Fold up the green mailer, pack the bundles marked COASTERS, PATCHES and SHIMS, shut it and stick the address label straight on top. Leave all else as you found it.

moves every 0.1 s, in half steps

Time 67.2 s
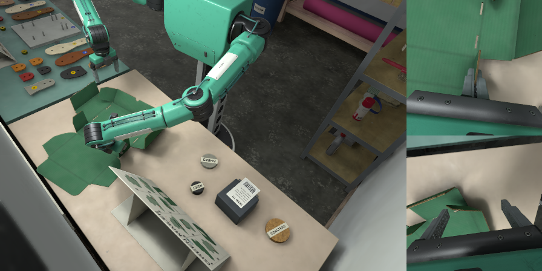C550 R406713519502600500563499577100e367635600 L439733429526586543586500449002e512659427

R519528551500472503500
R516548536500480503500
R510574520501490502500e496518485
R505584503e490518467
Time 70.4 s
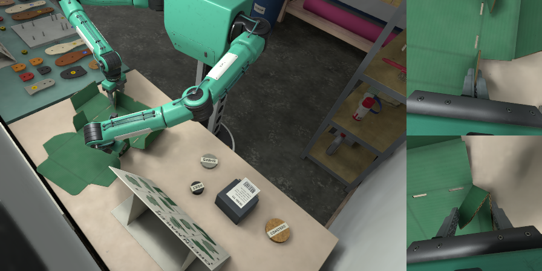C550 R419731498500600500551500586059e365642565 L439733429526586543586500449002e512659427

R464462500
R468432497500500500516 L504496502498500501500
R463432488502502499500 L507494505486500508500
R453448476504504499500 L509490508474500515500
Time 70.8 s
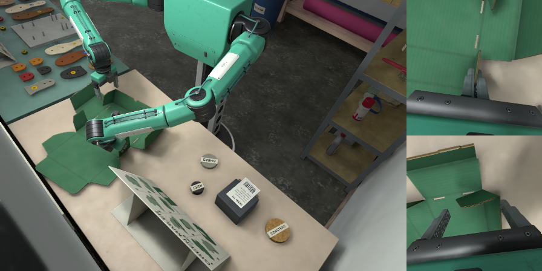C550 R409719496501600500552499586097e364636572 L439732429522590537586500449002e514657425

R445468462506506498500e501480489 L510490510469500519500
R440482456506506498500e503484478 L511490511466500519500e538460470
R461492470503504498500 L510492513466502519500e533462477
L510494513468502517500e529468482
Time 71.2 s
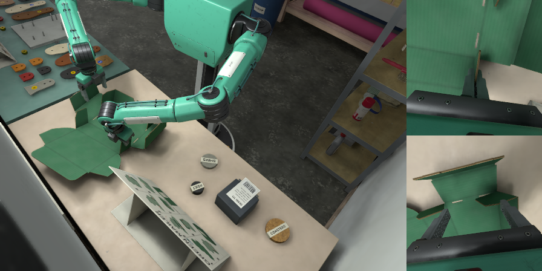C550 R399716489503600504555495584097e364633570 L441730432509599515586500450002e524649418

R500498500 L510494513466502519500e525470486
L511496511466502519500e517468489
L511498511466500519500
L511498511466500519500
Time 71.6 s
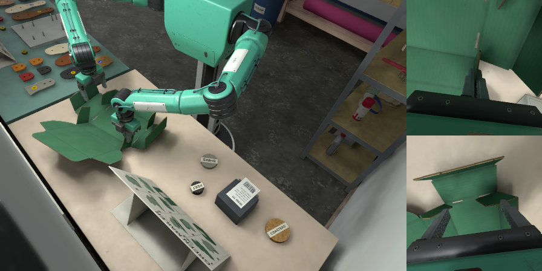C550 R399716489503600504555495584097e364633570 L443728435494599490586500450002e528642415

L511500511466502519500
L511502511468502517500
L513502513468500517500
Re500502497 L513504513470500516500e483496508
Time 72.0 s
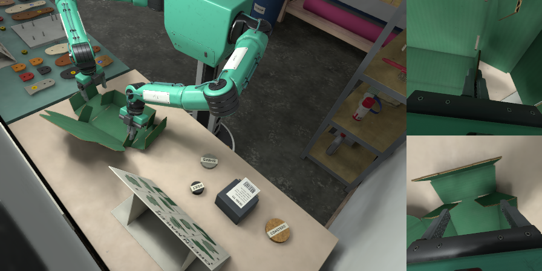C550 R398716489503600504555495584097e364633570 L445728438480592467586501449002e529639414

L511504514468500517500
L511506514467500516500
L508506514467500516500
L507506512470502516500
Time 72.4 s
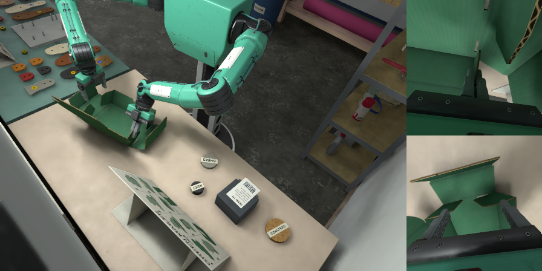C550 R398716489503600504555495584097e364633570 L446729441469579447586500450002e524640417

L506504508480502510500e482512509
L504502502
hold
hold
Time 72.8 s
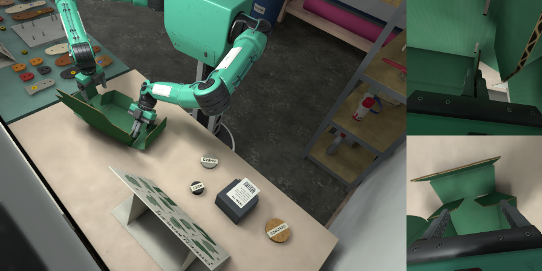C550 R398716489503600504555495584097e364633570 L447730442466574443586500449002e522642418

R507514489498500501491
R508530481
R506530485
R503520495
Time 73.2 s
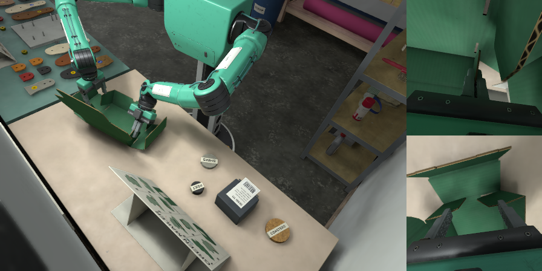C550 R399721486502600503555496584088e364636566 L447730442466575443586500449002e522641418

R503512500
L502500499500500500538
R503512500
R503514500500498500497 L502492503
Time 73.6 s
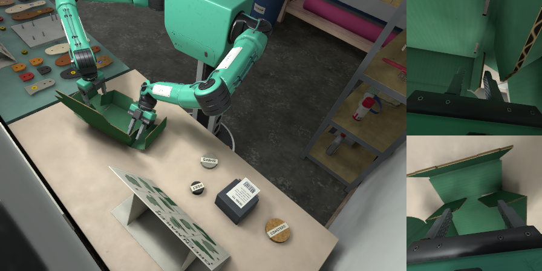C550 R399721486502600502555497584087e364636566 L447730442466575443586500449040e522642418

R504516502500496500500 L514460522
R504516502500496500494 L526428536501500502540e508458494
R506518501500496500500e499508493 L530422532510502503540e526448487
R504516499500494500494e500502487 L529432518518504504540
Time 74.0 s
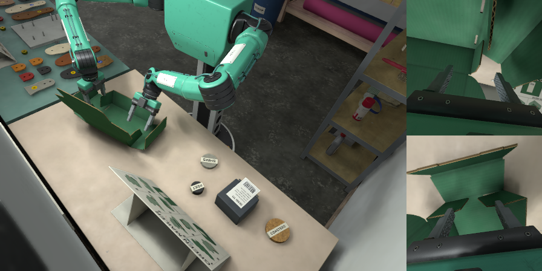C550 R399722485501600500553499585072e364636566 L452716448464577447585504448090e525634416

R504518499501492502500e500502487 L528448501527506505530
R504516499501494502494 L527458489533508507500
R504516502500496500500 L525464483535508508500
L525468486535508508500
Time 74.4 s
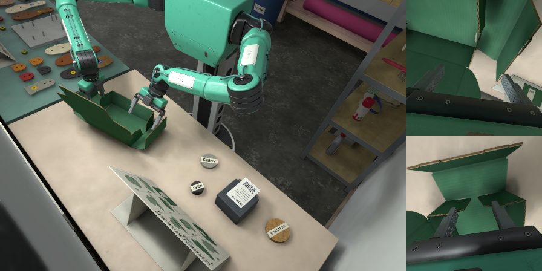C550 R399723484499600499550501586065e364636565 L457707446457585468582521446110e545628410

L524474489537510509500
L523480490537510509500e595498492
L522488493537510509500e586500496
L521492494537510509500e578508500
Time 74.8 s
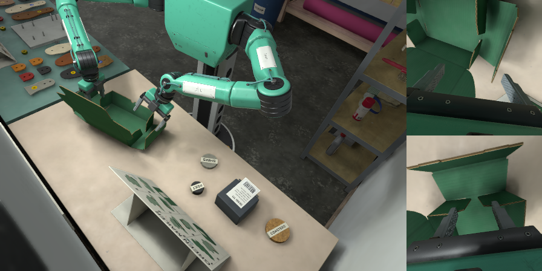C550 R399723484499600499550501586065e364636565 L462704444451587493576538448110e566628407

L521498494536508507500e571510500
L522502496535508508500
L520506500535510508500
L517512499536510510500
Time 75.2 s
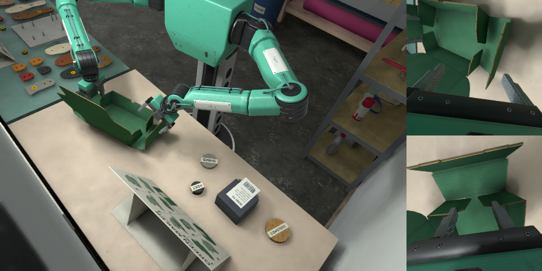C550 R399723484499600499550501586065e364636565 L466704443446581522569558457110e580631408

L510530500530506512500
L505554503522504516500
L499580506516504518500e513580507
L495588507514502517500e502580509
